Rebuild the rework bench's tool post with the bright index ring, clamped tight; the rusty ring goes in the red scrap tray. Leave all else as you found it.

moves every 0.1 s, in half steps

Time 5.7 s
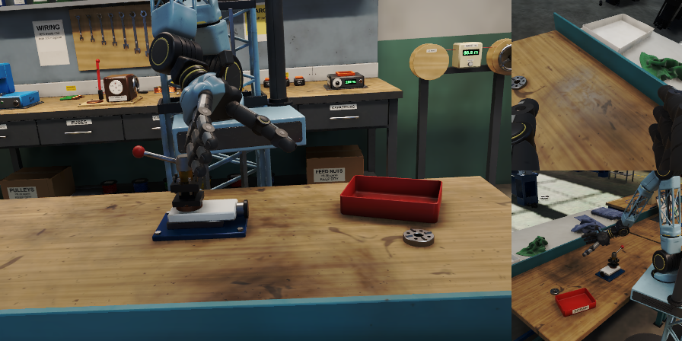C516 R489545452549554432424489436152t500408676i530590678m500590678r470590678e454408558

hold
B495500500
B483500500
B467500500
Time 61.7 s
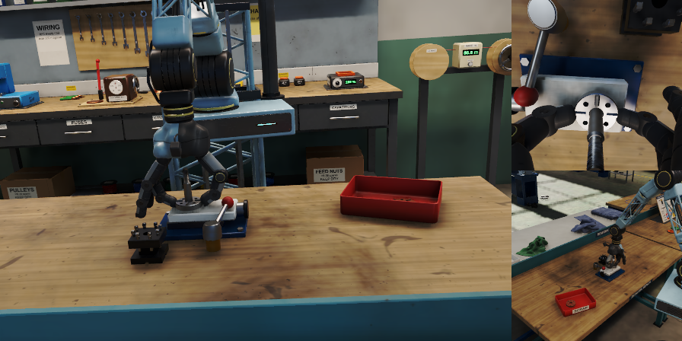C516 R455583490501600499400501502048t500463662i530595676m500534665r470595676e453421559

Rt500500501i500501500m500499501
R498500501t500499502i500501500m500499502
R500496500t500500501m500498501
R500492500m500498501
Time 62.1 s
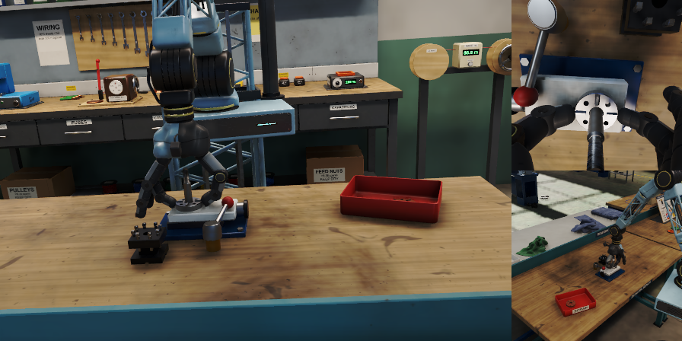C516 R455582490500600498400500502052t500461664i530596676m500536666r470595676e454421560

R501484502t500500502m500499502
R500464500t500495507m500502508e492486527
R500448500t500493508i500513493m500507510r500513493e493480538
R498444501i500519489m500506505r500519489
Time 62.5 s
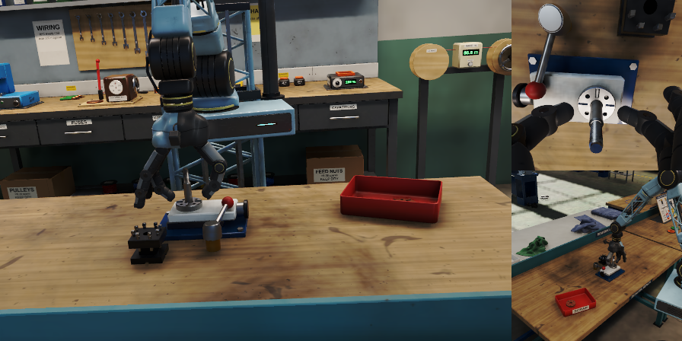C516 R455575490500600498400500502060t500457670i530599675m500540674r470598675e453418565

R500450500i500519488m500504501r500523486
R502470499i500516489r500516489
R500490500i500511492r500511492
Ri500507494r500506495
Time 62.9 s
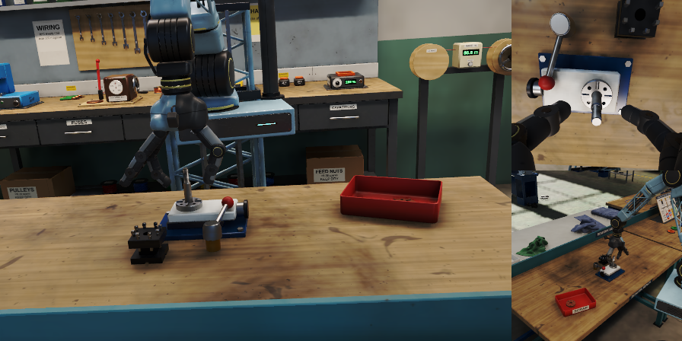C516 R455568490500600498400500502067t500453673i530622660m500543675r470621660e453415570

Rr500503497
Ri500503497m500501500
Rt500493503i500503497m500507502r500502498
Rt500478507m500522506r500504496
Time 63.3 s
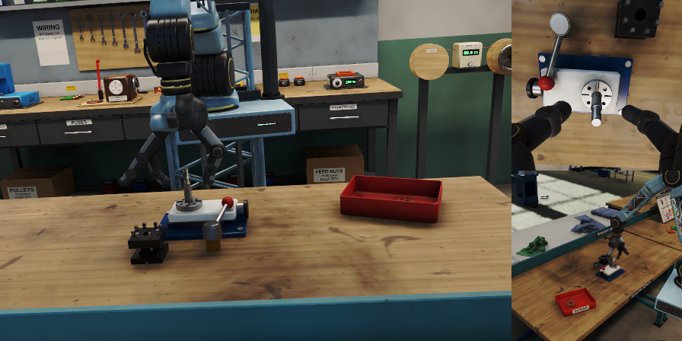C516 R455569490500600498400500502069t500453673i530621660m500545675r470621660e453415570

Rt500466506m500531505
Rt500465501m500537500
Rt500473497i500503497m500526497
Rr500503497
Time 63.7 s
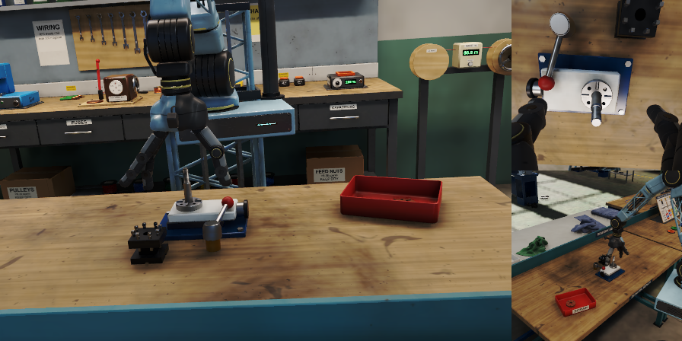C516 R455569490500600498400500502147t500415678i530620661m500586679r470622660e453415570

Rt500492498m500505499
Ri500503497
R498500496t500500499i500506495m500497500
R490502482494500501500t500505500m500493500
